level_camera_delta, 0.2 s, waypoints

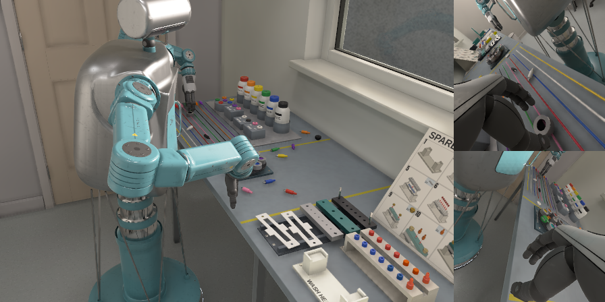R 25 653 1003, 0 100 0, 0 0 100, 42, tips 15 18 124, 24 75 125, 7 75 125. L -163 678 1798, 0 100 0, -30 0 95, 54, tips 15 -12 125, 24 -81 126, 7 -82 125. Base. Camera 725, 1 45 89, 100 -1 0

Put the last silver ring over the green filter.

R500500500500500500499t500500500i500500500m500500499 L501515501500500500489t500493500i500505500m500505500 B500500500
